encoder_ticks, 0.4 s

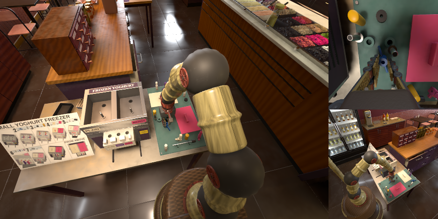R joints -6 14 35 102 1 28 2, 520 58 45, 0 1 -100, 6 -100 -1, 23. Torso joints 132. Base. Camera 48 177 888, 57 -12 -81, -21 -98 0
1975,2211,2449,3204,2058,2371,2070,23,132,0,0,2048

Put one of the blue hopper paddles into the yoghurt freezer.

1968,2153,2412,3222,2055,2450,2052,0,132,0,0,2048
